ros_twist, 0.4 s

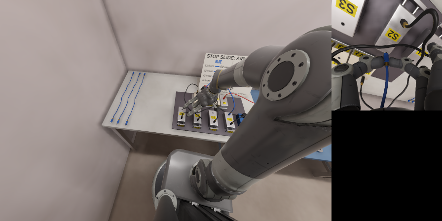R 478 44 926, 12 14 -98, -56 83 5, 6, tips 0 -16 158, 30 95 176, 0 13 160, -30 94 176. Base. Head 13 57. Camera 9 172 1545, 53 12 -84, 22 -98 0

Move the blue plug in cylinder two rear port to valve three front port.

twist: {linear: {x: -0.020, y: -0.010, z: 0.171}, angular: {x: -0.07, y: 0.01, z: -0.18}}
gripper: {position: 0.000}
thumb: {thumb_x: 0.000, thumb_y: 0.000, thumb_z: 0.000}
index: {index_x: 0.000, index_y: 0.000, index_z: 0.000}
middle: {middle_x: 0.000, middle_y: 0.000, middle_z: 0.000}
ring: {ring_x: 0.000, ring_y: 0.000, ring_z: 0.000}
cmd_vel: {linear: {x: 0.000, y: 0.000}, angular: {z: 0.000}}
head: {pan: 0.00, tilt: 0.00}
